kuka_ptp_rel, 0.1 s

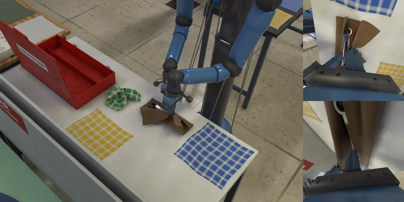R joints -26 -20 98 20 -31 -88, 407 -13 54, 60 48 -64, -73 0 -68, 0. L joints -24 9 95 0 -104 -66, 456 48 117, 0 0 -100, 100 0 0, 2. Torso joints 828. Base. Camera 1336 678 1305, -52 -45 -72, -68 74 3

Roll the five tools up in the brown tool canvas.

L: PTP_REL {A1 -0.65, A2 -1.37, A3 1.66, A4 0.00, A5 -0.29, A6 0.65}
L: GRIP(0.0)
